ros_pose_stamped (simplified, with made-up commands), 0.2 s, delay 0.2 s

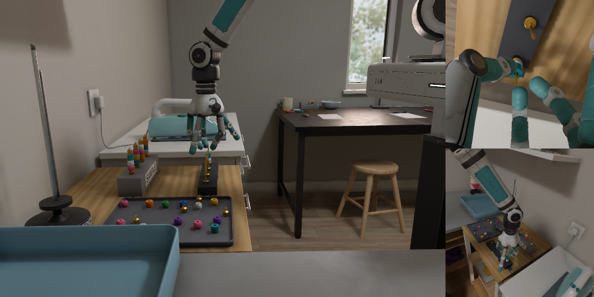R 539 -292 86, 0 0 -100, 71 -70 0, 22, tips 0 -19 146, 106 -34 135, 11 15 146, -11 16 146, -105 -34 137. Base. Camera 632 669 313, -14 -96 -24, -99 15 -2
pose: {position: {x: 0.5393, y: -0.2916, z: 0.0861}, orientation: {x: -0.922, y: -0.387, z: -0.001, w: 0.001}}
gripper: {position: 0.0220}
thumb: {thumb_x: 0.0000, thumb_y: -0.0191, thumb_z: 0.1460}
index: {index_x: 0.1060, index_y: -0.0343, index_z: 0.1353}
middle: {middle_x: 0.0110, middle_y: 0.0155, middle_z: 0.1464}
ring: {ring_x: -0.0110, ring_y: 0.0155, ring_z: 0.1463}
little: {little_x: -0.1045, little_y: -0.0338, little_z: 0.1365}
base: {forward: 0.0000, left: 0.0000, turn_left: 0.000}

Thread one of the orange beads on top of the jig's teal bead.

pose: {position: {x: 0.5734, y: -0.2118, z: 0.1059}, orientation: {x: -0.904, y: -0.428, z: -0.001, w: 0.000}}
gripper: {position: 0.0231}
thumb: {thumb_x: 0.0000, thumb_y: -0.0198, thumb_z: 0.1460}
index: {index_x: 0.1090, index_y: -0.0353, index_z: 0.1322}
middle: {middle_x: 0.0111, middle_y: 0.0159, middle_z: 0.1464}
ring: {ring_x: -0.0111, ring_y: 0.0159, ring_z: 0.1463}
little: {little_x: -0.1127, little_y: -0.0364, little_z: 0.1295}
base: {forward: -0.0001, left: 0.0000, turn_left: 0.000}
